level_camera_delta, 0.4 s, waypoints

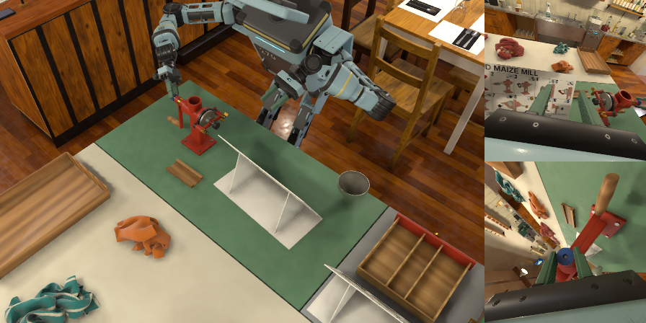R -290 1310 1468, 21 43 -88, 42 77 48, 31. L 96 1135 1239, -74 40 -54, -59 -1 81, 50. Base. Camera 1501, 0 76 65, 100 0 0

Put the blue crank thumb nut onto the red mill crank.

R505500496500500500469 L501500500 B500500500
